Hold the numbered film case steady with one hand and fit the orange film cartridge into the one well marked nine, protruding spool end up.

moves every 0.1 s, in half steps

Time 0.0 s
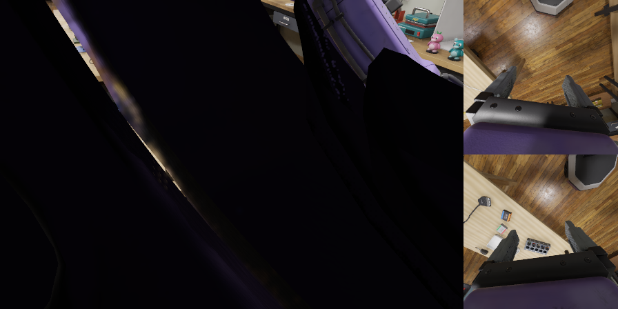C536 R561568427500600500476500403094e521505354 L449580304500600500476500403094e497502240

hold
R487502506500494500500 L500500504503496497500
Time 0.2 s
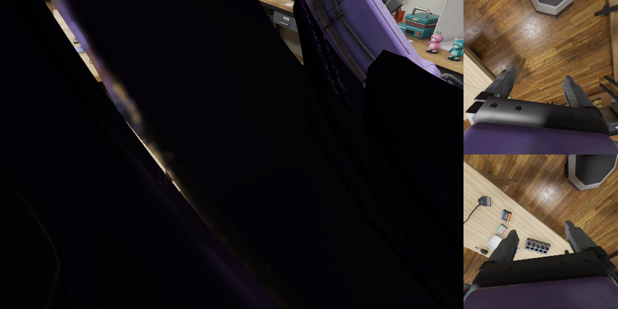C536 R561568427500600500476500403094e521505354 L449580304500600500476500403094e497502240

R468506518500484500500 L502502516507488492500
R440510535500472500500 L504504529514478486500
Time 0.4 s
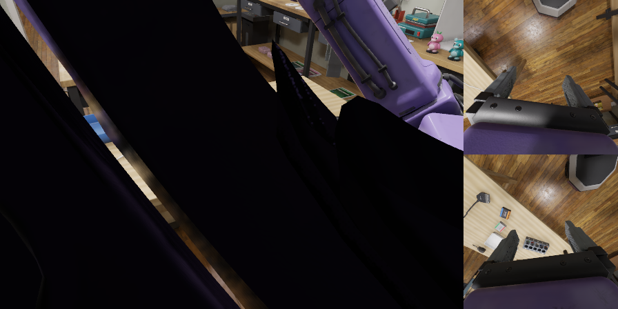C536 R558568429500600500481500402094e521505354 L449580306502600503479503402094e496502240

R415516549500462500500e492514516 L503508542520472482500
R399520558500454500500e489520524 L502510550523468479500
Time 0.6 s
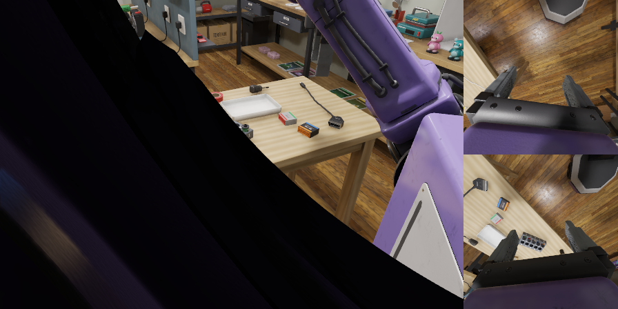C536 R551570433500600500492500400094e520506355 L450581309507599509488510401094e495504240

R391522561500452500500e489522528 L502510556523466479500
R391524561502452501500e492522533 L502508556524464477500
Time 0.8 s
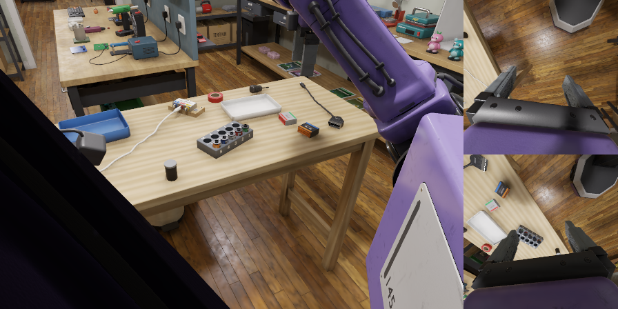C536 R541572438501600500507500400094e519508357 L450582314513598516499517401094e492506240

R391524561502452501500e494526538 L503508555526464478500
R394526560501452503500e494530543 L503508555526464478500
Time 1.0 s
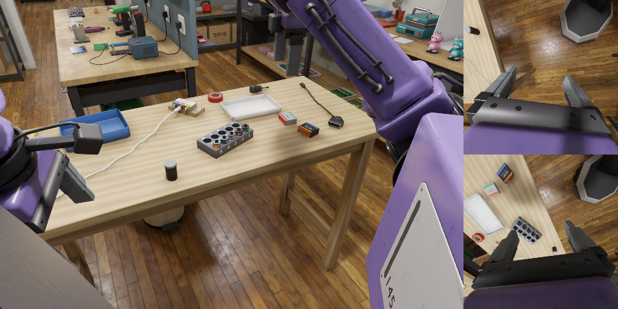C536 R532574444501600500521500402094e519510360 L450583319517595525511523403094e490508241

R391528561499450502500e497534548 L501508554525464480500
R391532561501450503500e498538555 L500508556524464477500
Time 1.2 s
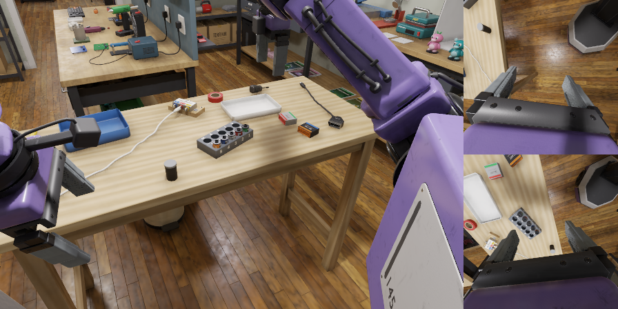C536 R523576449501600499535499406094e518513364 L450584324520592534523529407094e488510241

R393536562502452501500e499544558 L500508556526466478500
R396540561502452501500e503552561 L500508556526466478500
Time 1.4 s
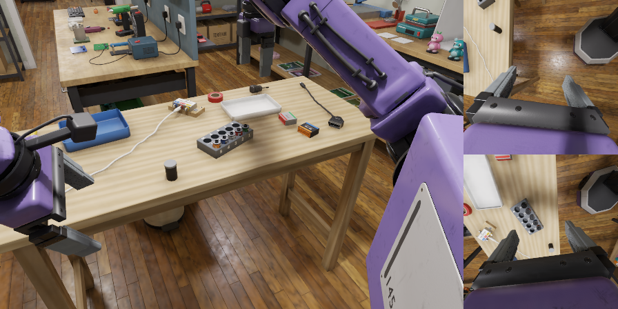C536 R514579454501600499548499412094e518516369 L450584329522588542534534412094e487512241

R396544559502452501500e506562569 L500506556525464480500
R407544552501454503500e509564566 L501508554523464479500
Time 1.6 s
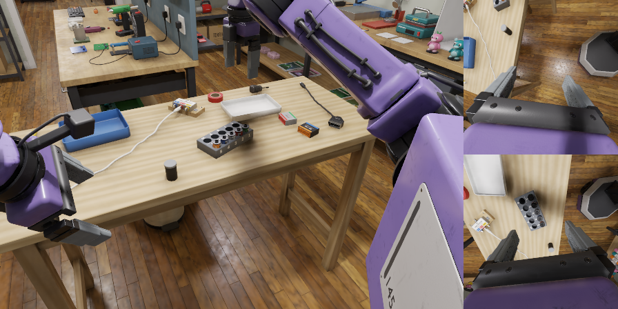C536 R505583459501600500560499420094e519521375 L450585333522583551546537419094e485514240

R423542544501460503500 L499508553524464477500
R448532529501472503500 L499508549523468479500
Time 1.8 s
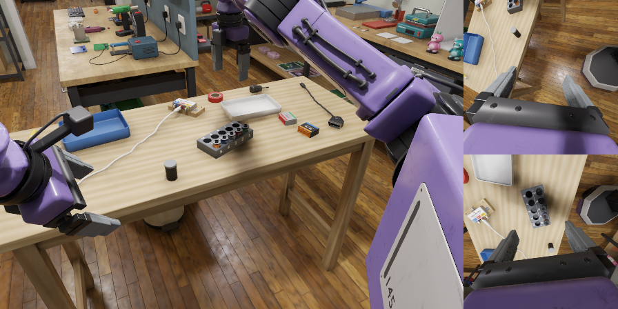C536 R499587463501600499569499427094e520527381 L450586338522578558556539427094e484515241

R472518517 L498506540522472483500
L499504525515480489500
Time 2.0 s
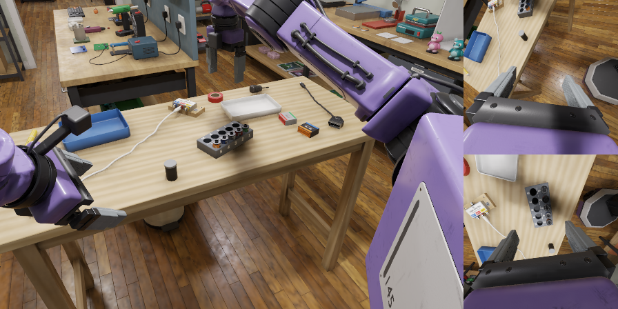C536 R497589464500600499571499430094e521530383 L450586342521573565564540434094e482517240

hold
L501500503503496497500
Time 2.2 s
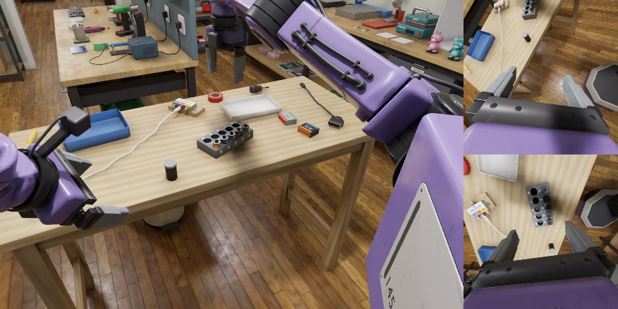C536 R497588464500600500572500430094e521530384 L450586342520572567567540437094e482518240

hold
hold
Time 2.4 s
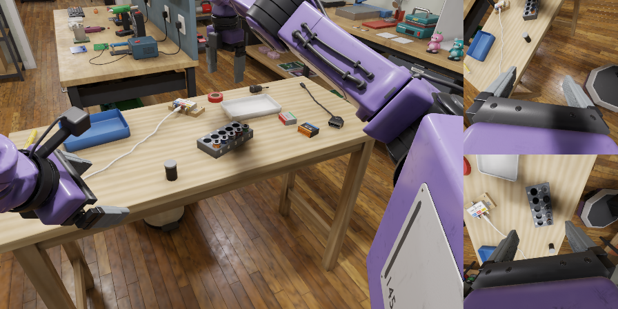C536 R497588464500600500572500430094e521530384 L450587342521571567567540437094e482518240

hold
hold
R501506498e498508499 L501506498e500506500
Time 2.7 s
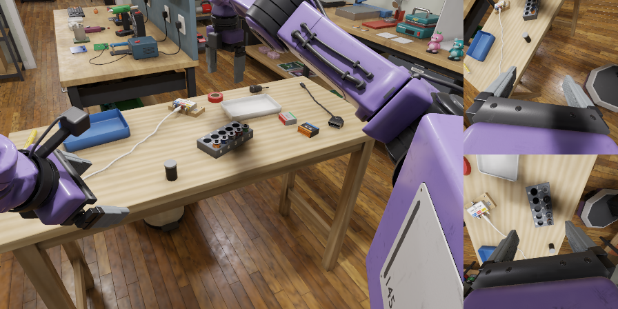C536 R497588464500600500572500430094e521530383 L450587343521571567567540437094e482518240

R501520498e498522499 L500520500e500520500
R500536500e500538500 L500536500e500536500
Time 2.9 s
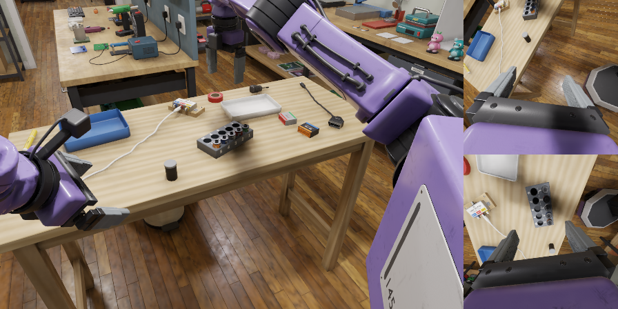C536 R497589464500600500572500430094e520531383 L450588342521571567567540437094e482519240

R500552500e500550500 L500552500e498550499
R500564500e498558499 L500564500e498558499
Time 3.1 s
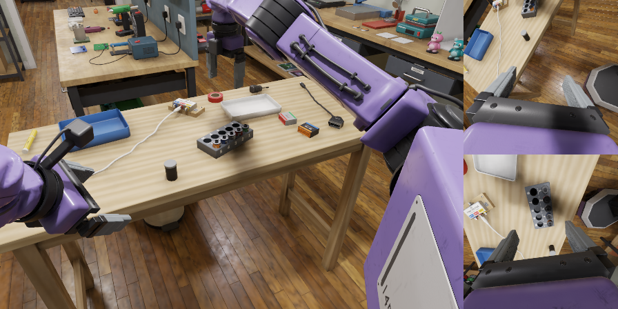C536 R497594464500600500572500430094e520535383 L450592342521571567567540437094e481523240

R500566500e498560499 L500566500e498560499
R498560499e500558500 L500560500e500556500
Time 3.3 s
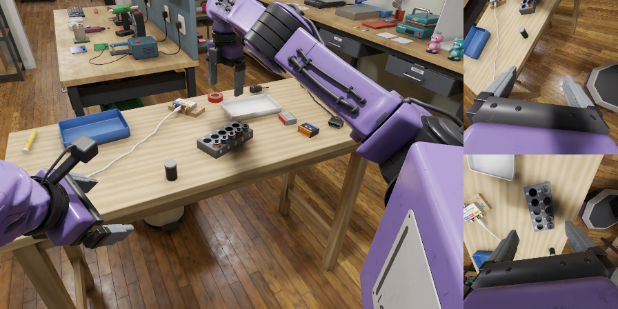C536 R497600464500600500572500430094e520540383 L450598343521571567567540437094e481528240

R500556500e500556500 L500556500e500554500
R501554498e500554500 L500554500e500554500
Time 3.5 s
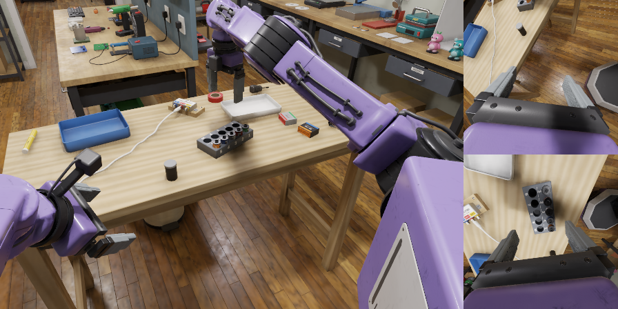C536 R497604464500600500572500430094e520545383 L450603343521571567567540437094e481533240

R501552498e500554500 L501554498e501554498
R500552500e500554500 L501554498e501554498
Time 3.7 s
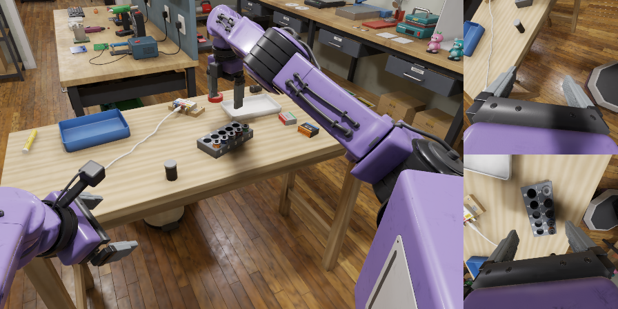C536 R497609464500600500572500430094e520550383 L450607343521571567567540437094e481538240

R500552500e500554500 L501552498e501552498
R500554500e500554500 L500552500e500552500
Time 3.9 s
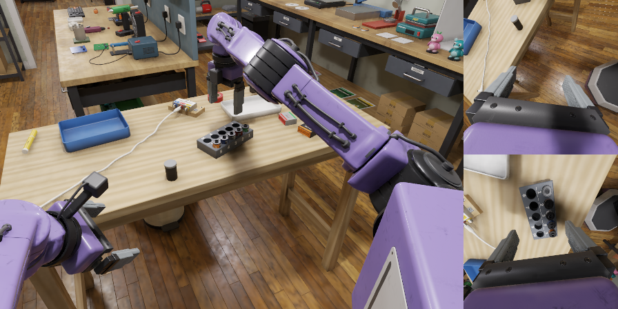C536 R497614464500600500572500430094e520554383 L450612342521571567567540437094e481542240

R500552500e500552500 L500552500e500552500
R500548500e502550501 L500548500e500550500
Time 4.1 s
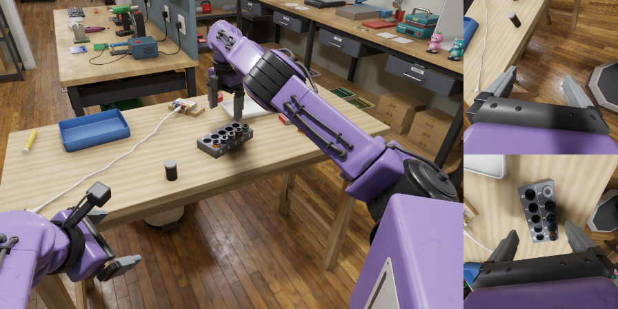C536 R497618464500600500572500430094e520559383 L450616342521571567567540437094e481547240

R500538500e504546501 L500538500e503546499
R501522498e504532501 L500522500e503530497
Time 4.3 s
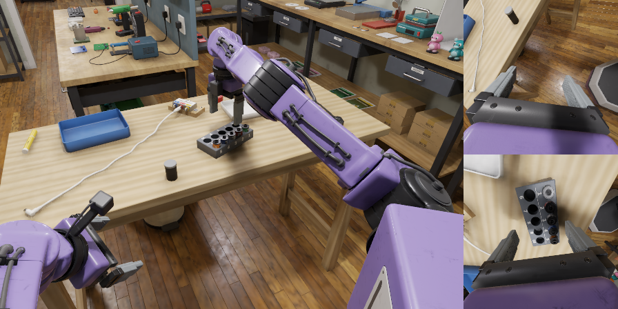C536 R497622464500600500571500430094e520563383 L450620343521571567567540437094e481551240

hold
hold
